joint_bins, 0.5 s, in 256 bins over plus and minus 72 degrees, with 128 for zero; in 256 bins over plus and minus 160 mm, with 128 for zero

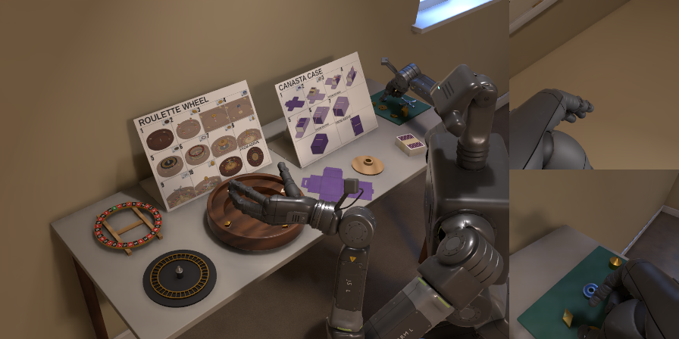R joints 136 120 -111 71 -137 58 -103, 189 -884 836, 44 -15 -88, -33 -94 0, 13, tips 15 27 124, 15 66 126, 6 43 74, -10 40 66, -21 39 59. L joints 49 30 -4 142 22 -81 121, 485 197 1194, 69 -71 14, -72 -70 3, 96, tips 15 12 123, 21 -106 124, 4 -106 125, -13 -107 122, -28 -104 102. Torso joints 204. Base. Camera 326 994 1824, 16 -78 -60, -98 -21 1

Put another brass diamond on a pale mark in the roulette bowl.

128 128 128 129 129 128 127 35 128 128 128 128 128 128 128 128 128 128 128 128 128 128 128 128 128 128 128 128 128 128 255 128 128 128 128 128 128 128 128 128 128 128 128 128 128 128 128 128 128 128
